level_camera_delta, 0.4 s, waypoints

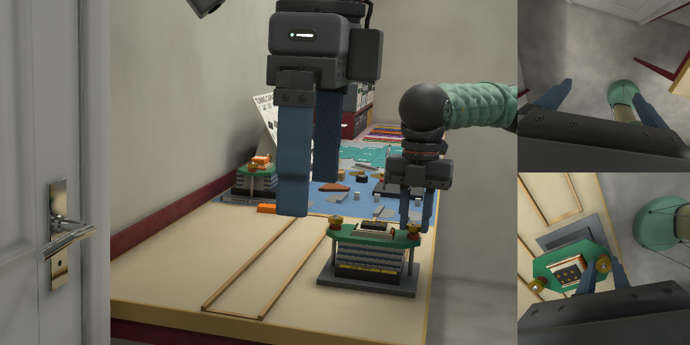R 292 311 1151, 0 100 0, 92 0 -40, 27. L 43 102 489, 0 100 0, 28 0 96, 110. Base. Camera 422, 1 19 98, 100 -4 0

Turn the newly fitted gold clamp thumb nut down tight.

R499499502500500500510 L500500500 B500500500
